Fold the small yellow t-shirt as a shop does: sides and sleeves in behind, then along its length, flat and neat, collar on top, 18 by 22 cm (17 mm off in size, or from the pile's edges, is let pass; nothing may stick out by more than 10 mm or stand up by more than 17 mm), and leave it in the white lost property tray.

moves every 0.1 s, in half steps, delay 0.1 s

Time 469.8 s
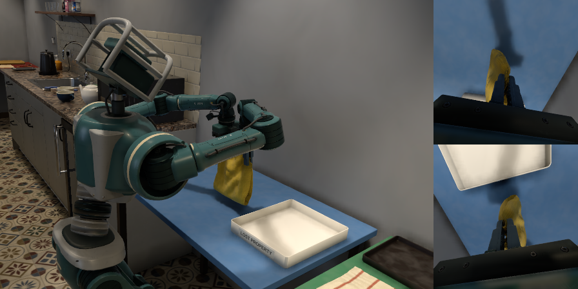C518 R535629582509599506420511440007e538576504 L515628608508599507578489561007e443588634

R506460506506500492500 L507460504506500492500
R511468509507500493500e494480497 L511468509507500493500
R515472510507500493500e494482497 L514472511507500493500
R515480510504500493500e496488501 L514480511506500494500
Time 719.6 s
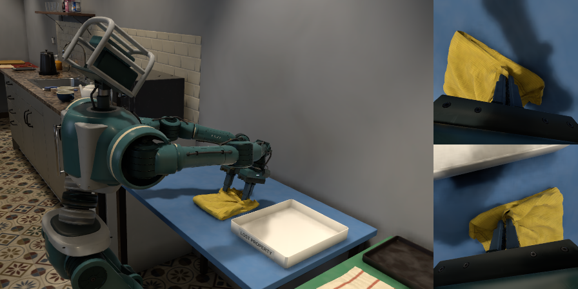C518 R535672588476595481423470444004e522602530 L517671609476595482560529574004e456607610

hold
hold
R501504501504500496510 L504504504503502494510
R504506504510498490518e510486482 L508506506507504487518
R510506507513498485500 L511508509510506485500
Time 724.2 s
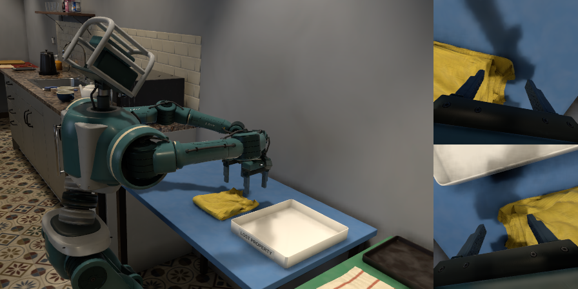C518 R545663594503600502420504440082e526592521 L526661619503600502579496561081e450594624

R503530500496500507500 L500530500494500506500
R500532500494500506500 L499530499494500506500
R499532499496500504500 L500530500496500507500
R499528499496500504500 L501528499497500506500
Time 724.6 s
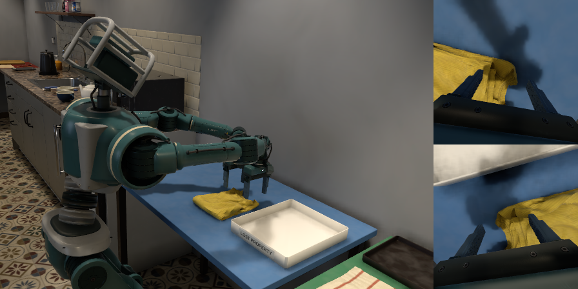C518 R545669594498600498420497440087e524596524 L526667619498600498579503561086e453600620

R500526500 L500526497
R499524501497500503500 L499524499497500503500
R500522500497500503500 L499522501
R500520497499500504500e496504513 L499520499497500503500
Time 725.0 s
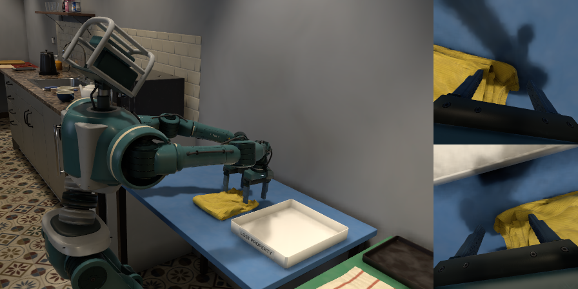C518 R545674594496600496420494440087e523600527 L526673619495600496579506561086e455605614

R499514499e497500506 L500512500
Re500500503 L500506500
R500504500 L500504500
hold
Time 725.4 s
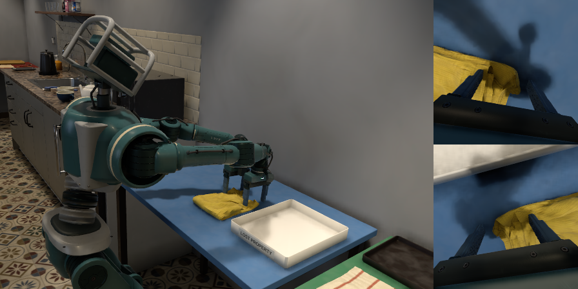C518 R545677593494600496420493440087e522601528 L526675618494600495579507561086e456607609

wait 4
R500502500 L500502500
R500504500 L500504500
R500506500 L500506500
R500508500 L500508500
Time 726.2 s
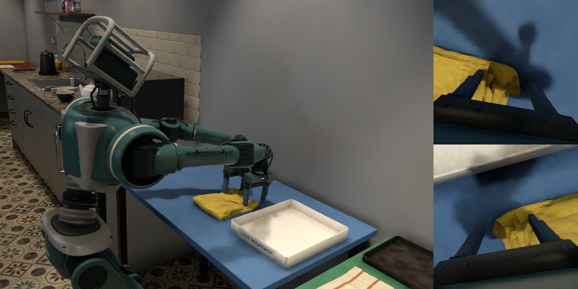C518 R545677594494600496420493440087e522601528 L526676618494600495579507561086e456608609

R500508500 L499508499
R500506500
R500504500 L500504503
hold
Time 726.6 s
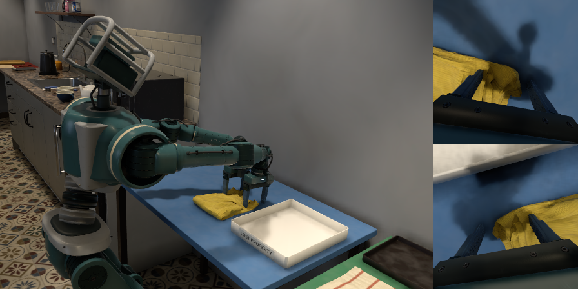C518 R545678594494600496420493440087e522602529 L526677618494600495579507561086e456609609

hold
R500504500 L500502500
hold
hold
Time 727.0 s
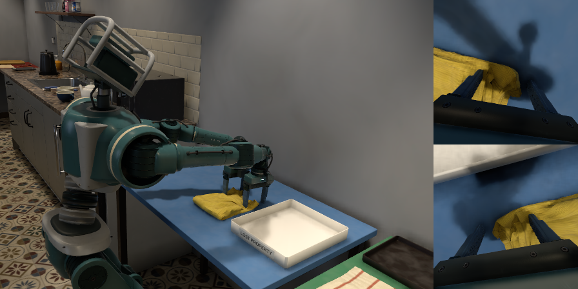C518 R545678594494600496420493440087e522602529 L526677618494600495579508561086e456609608

hold
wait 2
R500506500 L500504500
L500506500
R500506500
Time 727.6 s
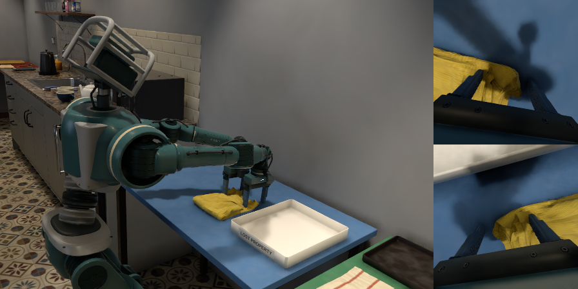C518 R545678594494600496420493440087e522602529 L526677618494600495579508561086e456609609

hold
R500508500 L503506500
hold
hold
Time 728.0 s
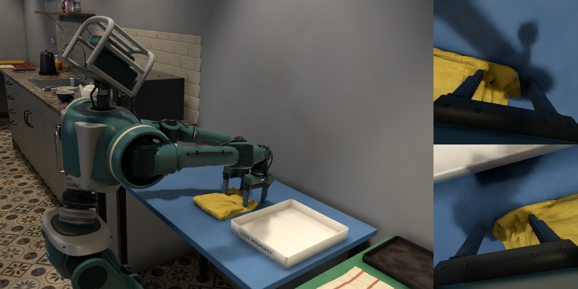C518 R545678594494600495420492440087e522602529 L526677618494600495579508561086e456609608

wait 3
R499506499499500499491 L500506500501500501492
R496506496 L497506500
R494506494500498500485 L494506497501500501483
R496506493 L494506497
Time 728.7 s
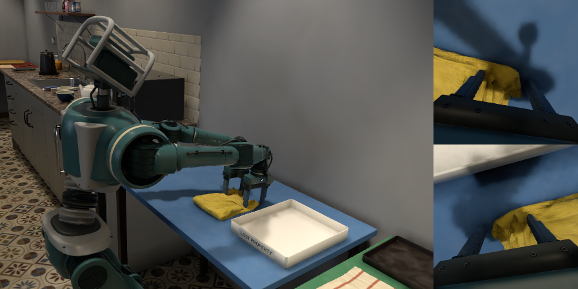C518 R544678593494600495420492441078e522602529 L525677618494600495579508561079e457610606

R494506494500500500490 L494504497500500500490
R493506493499500501500 L493506496
R493506493499500501490 L493506496500500503490
R493508493497500503500 L493506496
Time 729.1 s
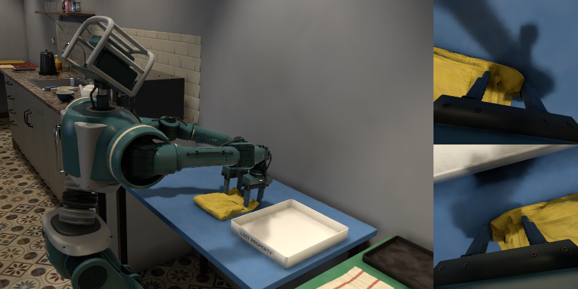C518 R543678592493600494420491440060e523602527 L524677617493600495579509561060e455607613

R493506493497500503490 L494506494499500501490
R492506494 L493506496497500503500
R493506493497500503490 L493506496497500503491
R493508493496500504500 L493506493497500506500
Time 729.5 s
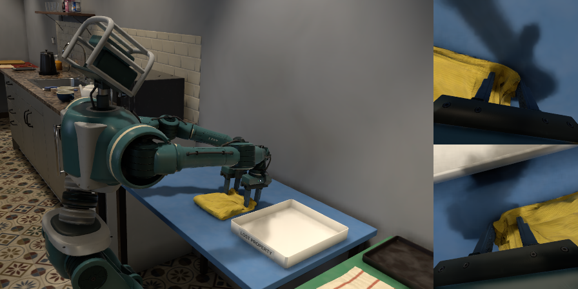C518 R541678591491599493421488440042e523602526 L522677616491599493579511561042e454607615

R492506494496500504492 L492504494497500506490
R492506494494500506500 L492506491496500507500
R493506493496500504490 L492504494497500506490
R492506491 L493504493
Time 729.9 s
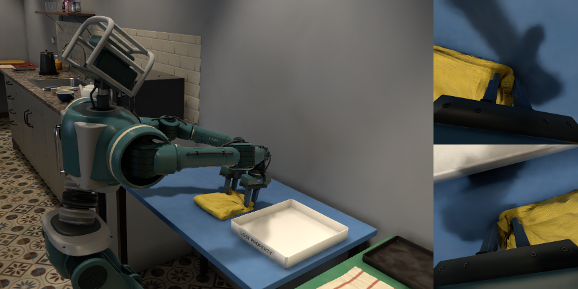C518 R540678589487599490421484441026e523603527 L521677614487599491578516560025e455608614

R492506491499498501491 L493504496499500501491
R490506493 L492504494
R492504494500500500494 L492504494500500500495
R494504494500500500494 L493506496500500500495
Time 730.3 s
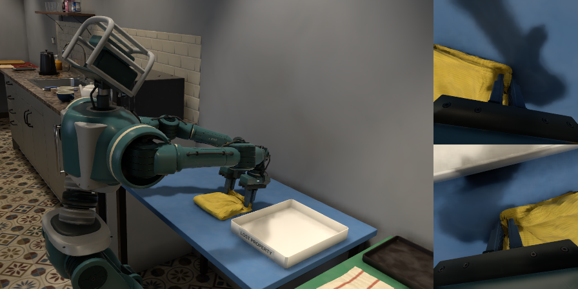C518 R538678588486598488422482441011e523602526 L519676613485598489578518560010e454607616

R497506494
L497506500
L499506499
hold
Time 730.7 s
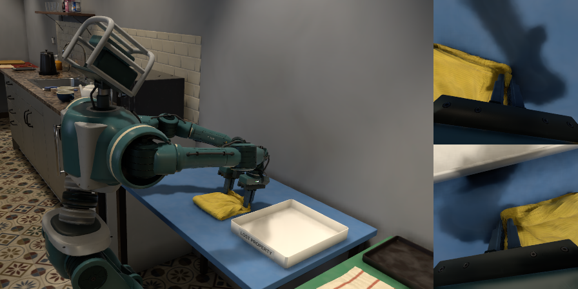C518 R537678587486598489421482441007e524602525 L518676613486598489578518560008e453606618

hold
R499504499 L497506500
R499502499 L497502500
R499496499 L497498500
R499492499 L499494499501500499500
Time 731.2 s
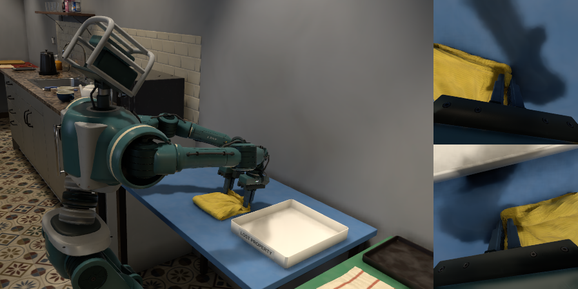C518 R537678587486598489421482441007e524602525 L518676613486598489578518560008e453606618

R499484499501500499500 L499488499
R499478499 L497482500501500499500
R499472499503500497500 L496476499503500497500
R497470497503500494500 L496472496504500496500
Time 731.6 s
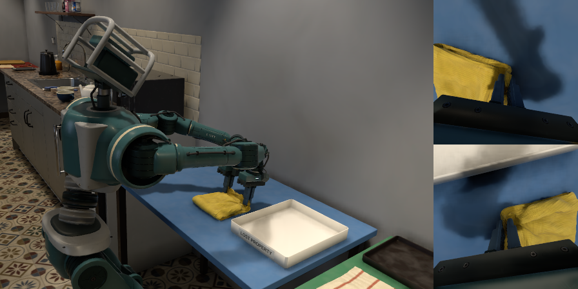C518 R537674587487599489421483441007e525600523 L518673612487599490578517560008e452604621

R494470494504500493500 L494468494506500494500
R490468493507500493500 L492468491504500493500
R489466491507500493500 L490464493506500492500
R489462491506500492500 L489462491506500492500
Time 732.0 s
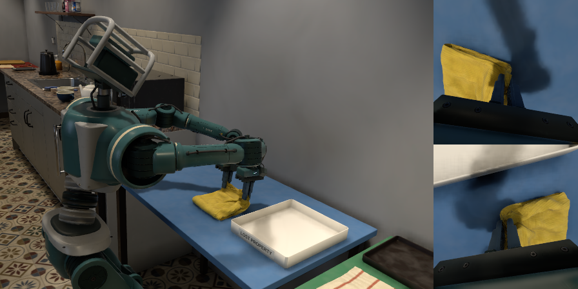C518 R536668586491599493421489440007e527596518 L516666611491599494579511561008e449598627

R487458490504500493500e505466473 L487458490504502493500
R485456490506500494500 L487458490504500493500
R486456489506500494500 L487456490504500493500
R486458489503500494500 L486456489506500494500
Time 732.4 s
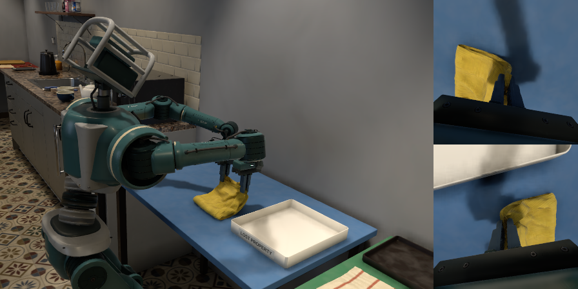C518 R533659584497600497420496440007e528590512 L514658609497600498579504561007e445591632

R486458489503500494500 L486456489504500496500
R485456490504500496500 L486458489504500496500
R485456487504500496500 L486456489503500494500
R486456489503500494500 L486456489503500494500
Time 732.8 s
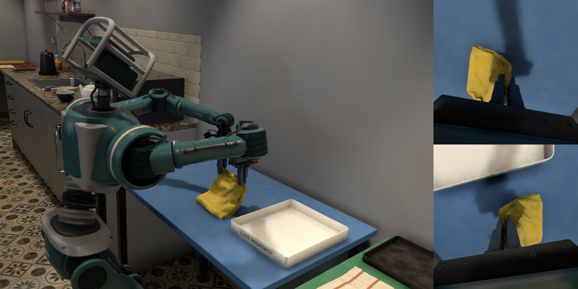C518 R530650582500600500420500440007e528585507 L511649607500600501579499561007e442584635

R489456491503500494500e497472483 L489454491504500496500
R492454494504500493500e496470484 L492454494504500496500
R496454496506500494500e496474484 L496454496504500493500
R499452499506500494500 L499454499506500492500
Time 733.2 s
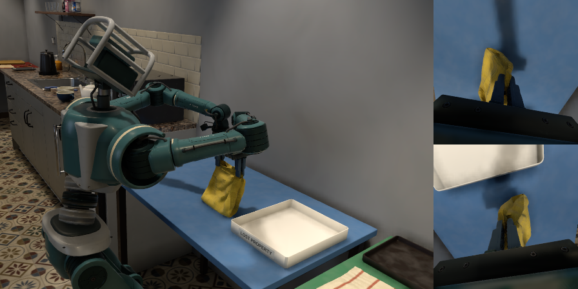C518 R528640580505600503420506440007e528579504 L508639605504600504579494561007e439577636

R500454500506500492500 L503452500506500492500
R501456501506500492500 L503456500506500494500
R501462501504500493500 L501462501506500494500
R504468504506500494500 L503468503506500494500
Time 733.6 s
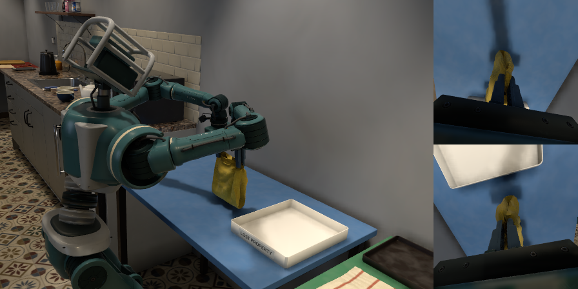C518 R528631580510599507421512440007e527575501 L509630605509599508579488561007e437572636

R507472507506500494500 L510470507504500493500
R513472510504500493500 L515470510504500493500
R517474512504500493500 L517474512504500493500
R515478513504500493500 L514480511506500494500
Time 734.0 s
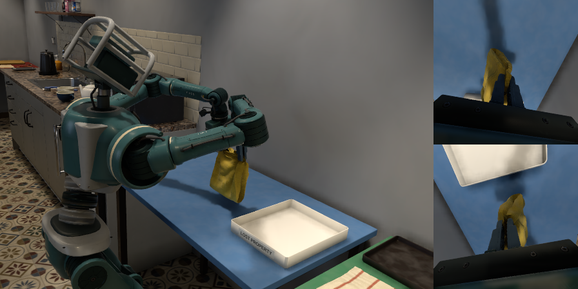C518 R530625581514598511422518441007e526573500 L511623606514598511578482560007e436568635

R513484510504500496500 L513484510504500496500
R511488509503500497500 L511488509503500497500
R508492506 L508492506501500496500
R504494504501500499500 L506494503
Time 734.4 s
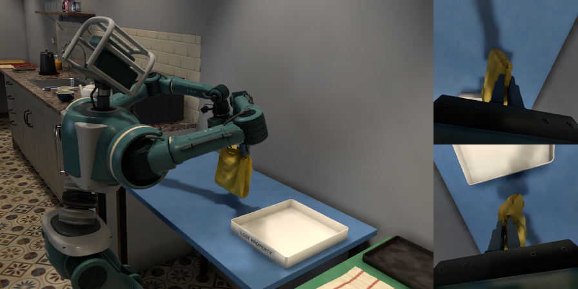C518 R532622583517598513422521441007e526572501 L513620608517598514577478560007e436567634

hold
hold
hold
hold
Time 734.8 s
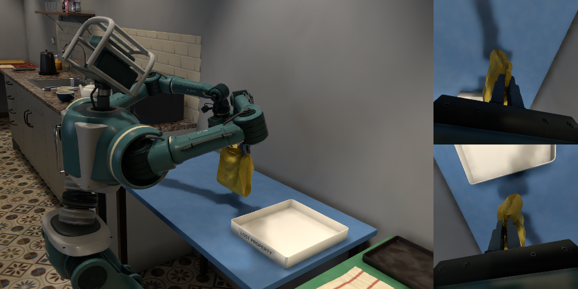C518 R533621584517598513422522441007e526572501 L514620608518597514577477560007e436567634

hold
hold
hold
hold
